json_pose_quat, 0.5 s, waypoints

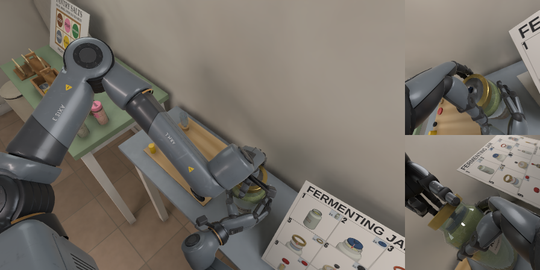R 543 62 909, 80 59 -9, 59 -80 1, 96, tips 17 -14 121, 29 110 122, 6 105 125, -18 105 121. L 552 68 986, 0 2 -100, -93 -37 0, 96, tips 17 13 122, 29 -106 123, 6 -106 125, -13 -40 67. Base. Camera 244 -160 1630, 36 52 -77, 78 -62 -6
{"right": {"position": [0.543, 0.062, 0.909], "rotation": [0.209, -0.699, -0.233, -0.643], "gripper": 0.096, "thumb": [0.017, -0.014, 0.121], "index": [0.029, 0.110, 0.122], "middle": [0.006, 0.105, 0.125], "ring": [-0.018, 0.105, 0.121]}, "left": {"position": [0.552, 0.068, 0.986], "rotation": [0.005, -0.827, 0.562, 0.006], "gripper": 0.096, "thumb": [0.017, 0.013, 0.122], "index": [0.029, -0.106, 0.123], "middle": [0.006, -0.106, 0.125], "ring": [-0.013, -0.040, 0.067]}, "base": [0.000, 0.000, 0.000]}

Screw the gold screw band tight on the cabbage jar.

{"right": {"position": [0.544, 0.062, 0.908], "rotation": [0.209, -0.700, -0.234, -0.642], "gripper": 0.090, "thumb": [0.017, 0.016, 0.124], "index": [0.036, 0.085, 0.128], "middle": [0.007, 0.091, 0.126], "ring": [-0.027, 0.096, 0.123]}, "left": {"position": [0.555, 0.069, 0.986], "rotation": [0.009, -0.997, 0.081, 0.011], "thumb": [0.016, 0.013, 0.122], "middle": [0.006, -0.107, 0.125], "ring": [-0.013, -0.040, 0.066]}}
